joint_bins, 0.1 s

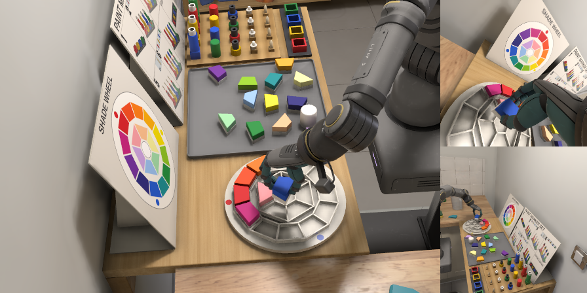R joints -41 18 14 97 -45 68 102, 404 288 93, 0 0 -100, 88 -48 0, 26, tips 13 20 104, 18 58 105, 3 59 105. Torso joints 538. Base. Camera 468 880 865, 5 -67 -74, -100 2 -8

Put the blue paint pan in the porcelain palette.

121 137 127 115 133 144 147 35 128 128 128 128 128 128 128 128 128 128 128 128 128
